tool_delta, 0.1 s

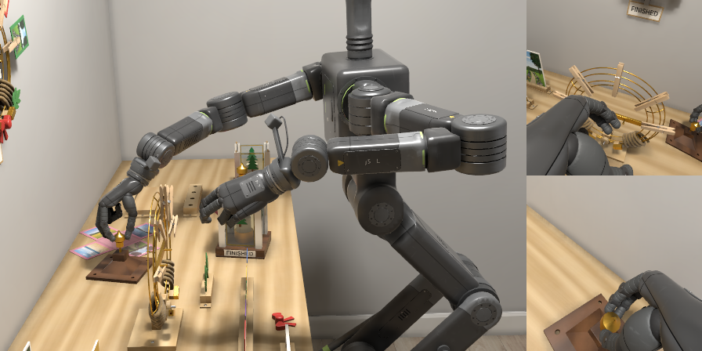R -356 661 1541, 5 97 -25, -96 -2 -27, 20, tips 15 28 124, 23 62 125, 6 63 125, -10 43 56, -22 42 51. L -91 504 1288, -39 70 59, 84 0 55, 49, tips 15 -15 124, 24 -79 125, 6 -79 125, -10 -40 66, -22 -39 59. Base. Camera 752, -1 32 95, 100 2 0

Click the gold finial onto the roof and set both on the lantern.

R500500500500499500485t501516496i499492497m500492498r500500500l500500500 L500500500500500500501t500500500i500500500m500500500r500500500l500500500 B500500500
